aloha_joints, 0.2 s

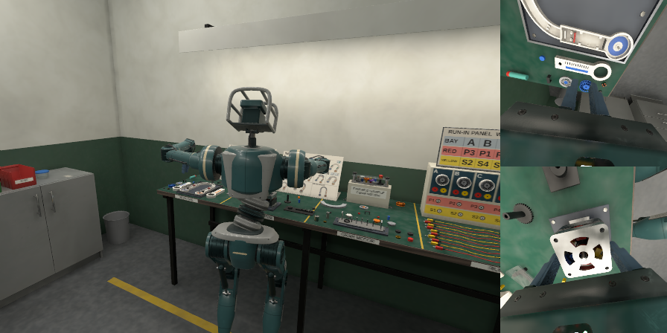R joints 82 24 -86 123 -97 95 -157, 320 -40 81, 1 0 -100, -97 25 -1, 90. L joints 93 70 -91 72 -104 87 -105, 495 578 129, 10 24 -96, -96 29 -3, 22. Torso joints 333. Base. Camera -1198 -259 611, 95 21 -23, 22 -98 2
[1.630, 1.228, -1.582, 1.250, -1.813, 1.518, -1.839, 0.20, 1.426, 0.424, -1.502, 2.140, -1.690, 1.656, -2.748, 0.81, 0.333, 0.000, 0.000, 0.000]

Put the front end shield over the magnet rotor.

[1.630, 1.228, -1.582, 1.250, -1.813, 1.518, -1.839, 0.20, 1.412, 0.425, -1.517, 2.139, -1.714, 1.644, -2.751, 0.71, 0.333, 0.000, 0.000, 0.000]
